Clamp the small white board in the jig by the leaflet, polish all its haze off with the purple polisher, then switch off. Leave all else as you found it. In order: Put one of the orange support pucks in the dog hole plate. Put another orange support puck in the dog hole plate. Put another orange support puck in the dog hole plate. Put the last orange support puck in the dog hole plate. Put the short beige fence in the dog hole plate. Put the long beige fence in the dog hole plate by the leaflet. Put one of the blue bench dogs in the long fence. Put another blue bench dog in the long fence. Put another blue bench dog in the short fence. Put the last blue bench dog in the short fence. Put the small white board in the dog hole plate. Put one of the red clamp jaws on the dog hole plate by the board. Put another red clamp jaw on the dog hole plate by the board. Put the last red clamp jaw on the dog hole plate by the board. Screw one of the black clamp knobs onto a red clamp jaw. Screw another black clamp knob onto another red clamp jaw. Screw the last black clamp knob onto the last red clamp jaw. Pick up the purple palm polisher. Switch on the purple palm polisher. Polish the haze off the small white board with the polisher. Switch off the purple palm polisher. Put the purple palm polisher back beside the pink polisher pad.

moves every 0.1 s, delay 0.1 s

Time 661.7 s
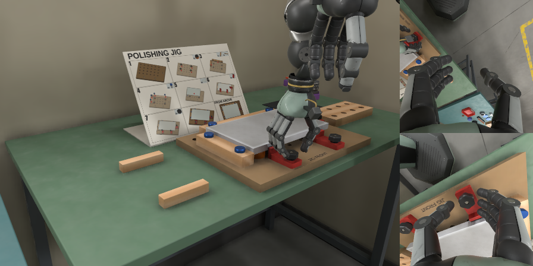C521 R562578443498600500403498475053t500463645i523533647m500534647r477534646e577479508 L555524377500600501496501400053t500537645i523465646m500465646r477465646e591442313

R509479549500495500500t500488500i500512500m500512500r500512500e506472545
R510485561500495499500t500487500i500512500m500512500r500512500e513481555
R509486563500495499500t500487500i500512500m500512500r500512500
R509487563500495499500i500510500m500510500r500510500
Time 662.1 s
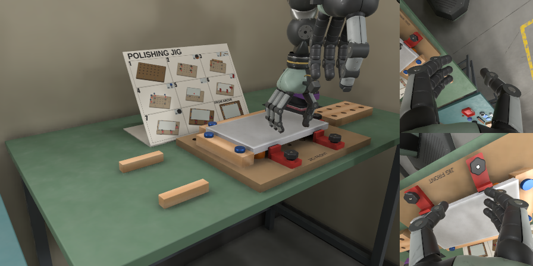C521 R566571469499600500405499468081t500449645i523547647m500548647r477547647e582469530 L555524377500600500496500400053t500537645i523465646m500465646r477465646e591441314

R510488562500495499500t500495500
R510486561500495500500e532485550
R510486561501495500500
R510486561501494499500
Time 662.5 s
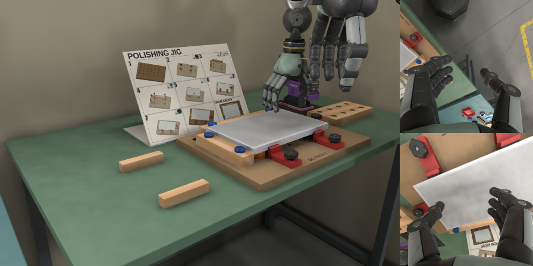C521 R569566492499600500408499461088t500447645i523552647m500552647r477552647e597463553 L556524377500600501496501400053t500537645i523465646m500465646r477465646e591443313

R510486562500494499500
R510487562500495499500e545490538
R509487562500495500500e545490531
R509486562501495500500
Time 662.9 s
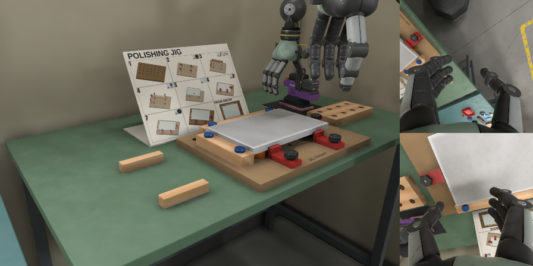C521 R573560522499600499412499453088t500447645i523552647m500552647r477552647e617459571 L555524377500600500496500400053t500537645i523465646m500465646r477465646e591442313

R510486561501495500500
R509486561500495500500
R510487561500495499500
R510487561501495499500e533498510
